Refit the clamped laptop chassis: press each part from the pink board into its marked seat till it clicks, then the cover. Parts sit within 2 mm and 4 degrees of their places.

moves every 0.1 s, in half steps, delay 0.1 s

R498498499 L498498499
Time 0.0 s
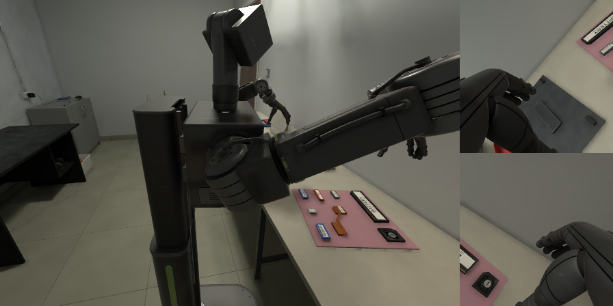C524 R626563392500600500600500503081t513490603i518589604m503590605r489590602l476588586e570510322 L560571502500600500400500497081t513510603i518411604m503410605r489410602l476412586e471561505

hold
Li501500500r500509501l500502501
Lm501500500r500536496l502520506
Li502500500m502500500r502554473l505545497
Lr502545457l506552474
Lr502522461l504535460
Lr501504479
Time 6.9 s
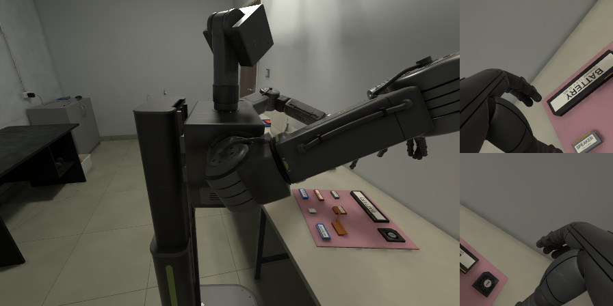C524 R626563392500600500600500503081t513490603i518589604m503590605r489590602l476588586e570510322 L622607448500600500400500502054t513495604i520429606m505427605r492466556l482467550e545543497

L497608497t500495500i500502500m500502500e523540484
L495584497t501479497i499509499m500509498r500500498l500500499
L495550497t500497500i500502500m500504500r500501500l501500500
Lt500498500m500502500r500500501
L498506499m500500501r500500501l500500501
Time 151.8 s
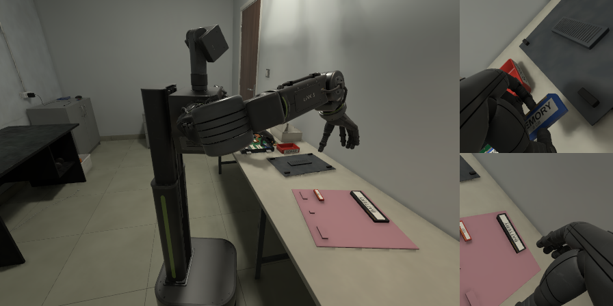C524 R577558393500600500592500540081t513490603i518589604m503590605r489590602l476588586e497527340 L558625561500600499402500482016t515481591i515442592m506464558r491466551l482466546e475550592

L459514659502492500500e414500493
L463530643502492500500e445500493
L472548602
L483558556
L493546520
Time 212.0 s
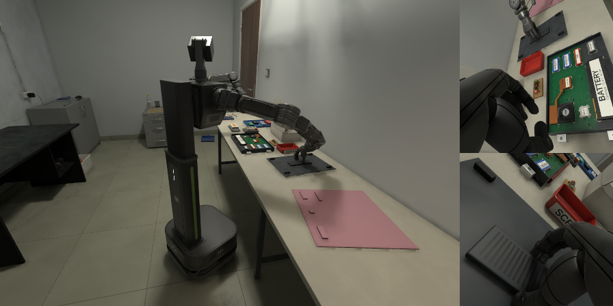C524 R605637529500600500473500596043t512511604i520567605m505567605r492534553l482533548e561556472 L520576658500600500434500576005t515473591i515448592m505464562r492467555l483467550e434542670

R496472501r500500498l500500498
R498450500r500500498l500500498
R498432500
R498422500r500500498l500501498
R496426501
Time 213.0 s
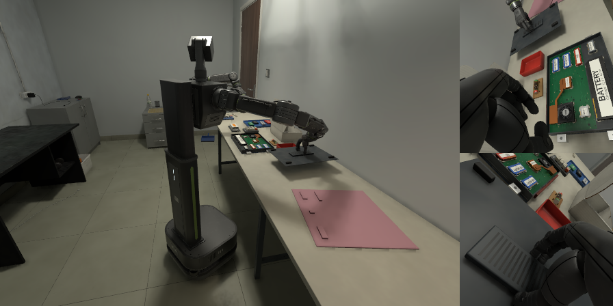C524 R605622529500600500473500596043t512511604i520567605m506567605r492534548l482535543e558551467 L521576658500600500434499576005t515473591i515448592m505464562r492467555l482467550e434542670

R479496515500490500500r500501499
R457496535500478502500
R427496561500460502500
R405498581500446500500
R389498591500438500500e530504538
R384498597500434500500e533508550
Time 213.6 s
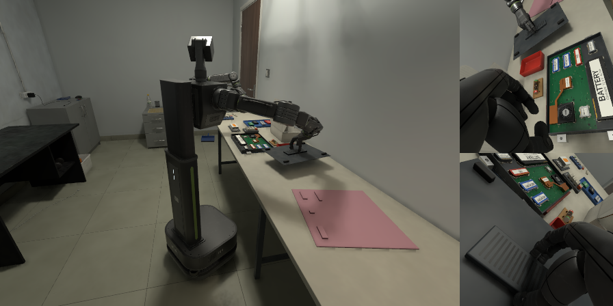C524 R596622536500600500457500590043t512511604i520567605m506567605r492535547l482535543e560552469 L520576658500600500434499576005t515473591i515448592m505464562r492467555l482467550e434542670

R382496597500432500500e537510559
R380496598500432500500e540516570
R380496600502432501500e544516586
R380496600502432501500
R383496601502432501500
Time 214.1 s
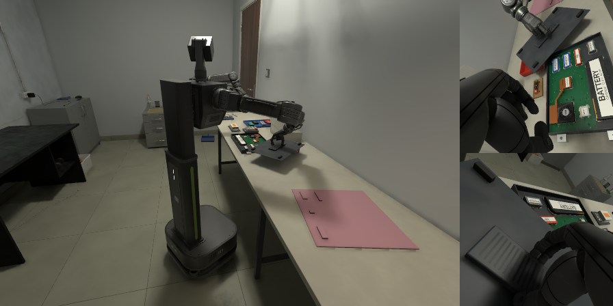C524 R573622556500600499421501561043t512511604i520567605m506567605r492535547l482535543e567554480 L520576658500600500434499576005t515473591i515448592m505464562r492467555l482467550e434542670

R383498603500432500500
R387496608500432500500
R390498614500432500500e522520665
R399496624500434502500e510510681
R413498633502438501500e494488699
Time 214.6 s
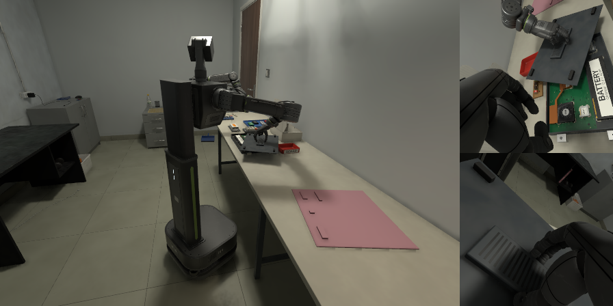C524 R550622578500600499401500517043t512511604i520567605m506567605r492535547l482535543e574558506 L520576658500600500434499576005t515473591i515448592m505464562r492467555l482467550e434542670

R441498644502448501500e475464706
R470502645502458500500e455456701
R492514619502472500500e451478652
R501528580501484498500e457502601
R503528538e474514552
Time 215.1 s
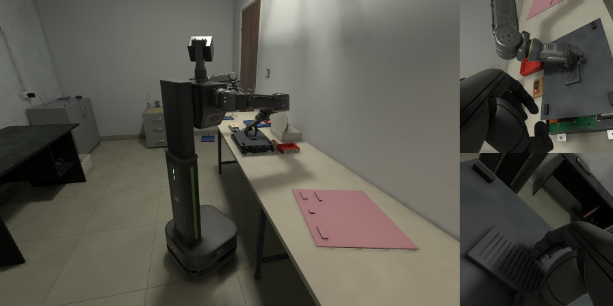C524 R539623606499600499402499481043t512511604i520567605m506567605r492535547l482535543e569554545 L520576659500600500434500576005t515473591i515448592m505464562r492467555l482467550e434542670

Re487512524
R502504500502500500500
hold
R500498498
R500498498502500500500
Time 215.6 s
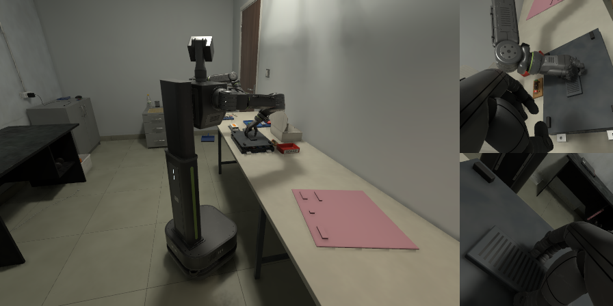C524 R540627611500600499402500478043t512511604i520567605m506567605r492535547l482535543e566555551 L520576658500600500434500576005t515473591i515448592m505464562r492467555l482467550e434542670

R499500496
R501504494502502500500
R502508493
R502510493
R501512496
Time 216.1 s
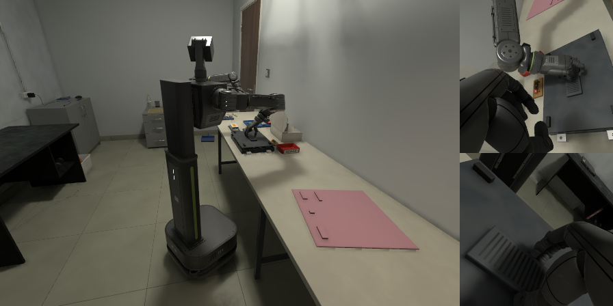C524 R540628611500600500402500479043t512511604i520567605m506567605r492535547l482535543e567556551 L520576658500600500434500576005t515473591i515448592m505464562r492467555l482467550e434542670

R499512496
R499512496
R499512496
R500512498
R500512498
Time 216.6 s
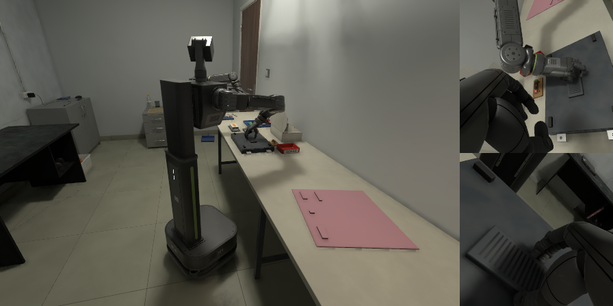C524 R540631610500600500402500479043t512511604i520567605m506567605r492535547l482535543e566558550 L520576658500600500434500576005t515473591i515448592m505464562r492467555l483467550e434542670

R500512498
R500496498
R500496498
hold
hold
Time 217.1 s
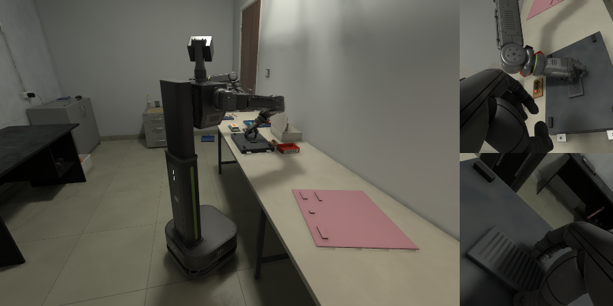C524 R540631610500600500402500479043t513511604i520567605m506567605r492535547l482535543e566558551 L520576659500600500434500576005t515473591i515448592m505464562r492467555l483467550e434542670

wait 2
R500500498
R500502498
R500506498
R500510498
R500514498
R500518498
R500522498
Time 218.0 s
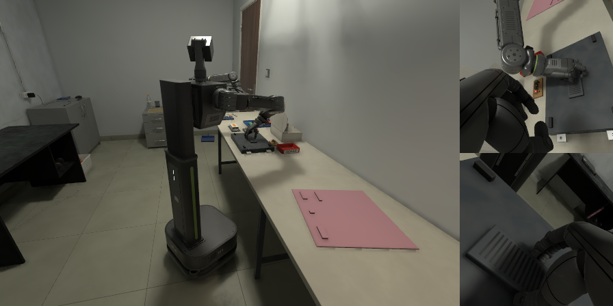C524 R540631610500600500402500479043t513511604i520566605m506567605r492535547l482535543e566559551 L520576658500600500434500576005t515473591i515448592m505464562r492467555l483467550e434542670

R500528498
R500532498
R502534500
R502538500
R502500500
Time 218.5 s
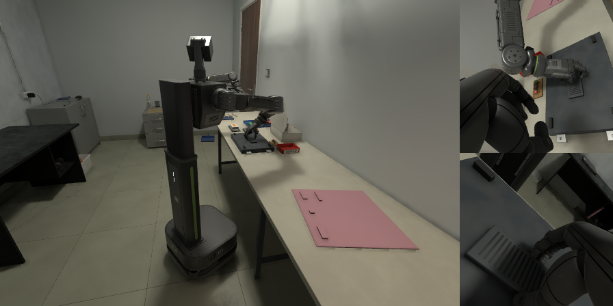C524 R540632610500600500402500479043t513510604i520566605m506566605r492535547l482535543e566559551 L520576658500600500434500576005t515473591i515448592m505464562r492467555l482467550e435542670

hold
R502502501
hold
R500502500i499489499m499490498r499501500
hold
